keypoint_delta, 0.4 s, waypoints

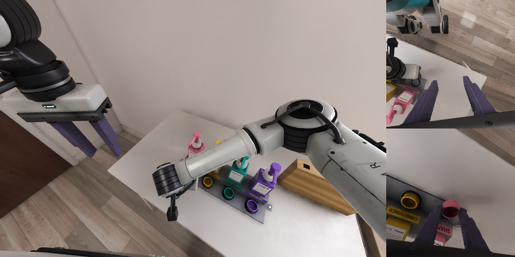R -39 528 236, 7 91 42, -99 0 16, 39. L -225 268 192, 0 100 0, -100 0 -4, 56. Base. Camera 586, 0 70 71, 100 0 0

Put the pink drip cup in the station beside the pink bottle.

R513513549508501489520500503 L500500500 B500500500
